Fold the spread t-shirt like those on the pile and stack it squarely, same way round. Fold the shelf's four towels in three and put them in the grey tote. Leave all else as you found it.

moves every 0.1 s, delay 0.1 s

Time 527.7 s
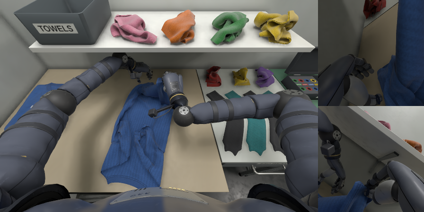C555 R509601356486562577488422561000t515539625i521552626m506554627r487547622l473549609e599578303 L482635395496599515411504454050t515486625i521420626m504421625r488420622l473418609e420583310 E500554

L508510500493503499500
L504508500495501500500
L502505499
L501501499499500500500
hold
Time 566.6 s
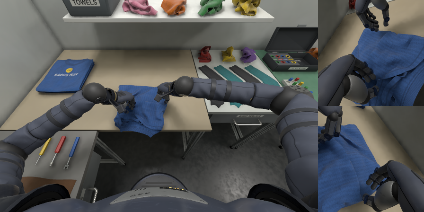C555 R508631353498600503450496587017t515529624i521562625m504559625r487559622l472561609e599575305 L465632337496600496439495421014t516467623i521439625m504437625r488435622l473433609e387599275 E500554

R498502510t500504500i500496500m500495500r500495500l500494500e494497504 L506501501499505501500i500497501
R498502510500501500500t499504500i500496500m500495500r500495500l500494500e494497504 L506501501499505501500
R498503510t499504500i500496500m500495500r500496500 L505501501499505501500
R498503510t500504500i500496500 L505501501498505501500
R498503511500501500500t500504500i500496500 L505501501498505501500
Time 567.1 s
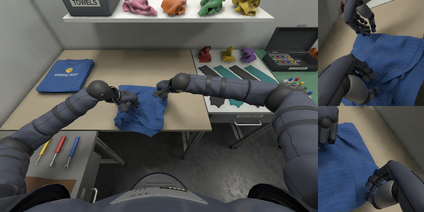C555 R507632358499600502451497587005t515534624i521556625m504552625r487552622l472553609e595574307 L468632338494600494432492428020t515471624i521436626m504436625r488435622l473433609e390599278 E500554

R498503511t500504500i500495500 L505501501499505500500
R498504511499501500500t500504500i500496500 L505502501499504501500
R497506511t500504500i500497500 L505504501499504502500
R497508512499501499500t500504500 L505505500498505502500
R498511512t500502500 L504507500498505501500
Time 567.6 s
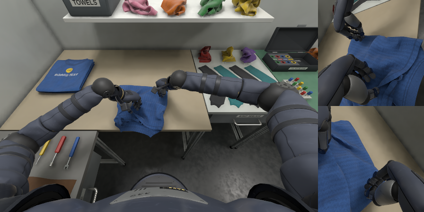C555 R506635364499600501452499588000t515539624i521552626m504550625r487551622l472553609e591575308 L470634338491599492426488434020t515471624i521436626m504436625r488435622l473433609e392599281 E500554

R498512509t501509497i499494498m500498499 L503507500499504501500
R499513506500501500500t502520491i499488495m500495497 L503507500499504502500
R499513503t503523490i499486494m500494497 L502507500
R500514501t502513494i499491496m500497498 L500507500
R501513500500500500500t501503499i498496498m500498500r500496500l500498500 L499506499
